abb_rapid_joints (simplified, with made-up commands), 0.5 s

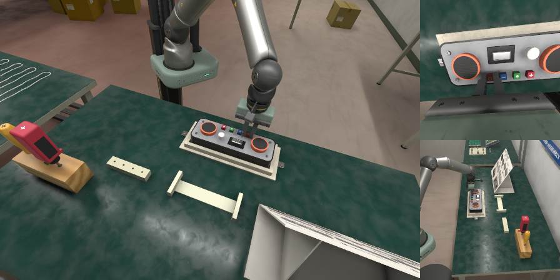R joints -12 42 -21 85 16 56 39, 631 -16 66, 0 0 -100, -79 -61 0, 14. Torso joints 439. Base. Camera 933 -393 550, -53 38 -76, 52 85 6
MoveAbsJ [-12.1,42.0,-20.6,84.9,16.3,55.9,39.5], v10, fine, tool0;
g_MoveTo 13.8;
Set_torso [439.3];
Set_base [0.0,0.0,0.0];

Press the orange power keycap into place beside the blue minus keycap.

MoveAbsJ [-11.8,43.0,-20.3,84.6,16.7,55.6,39.2], v20, fine, tool0;
g_MoveTo 0.0;
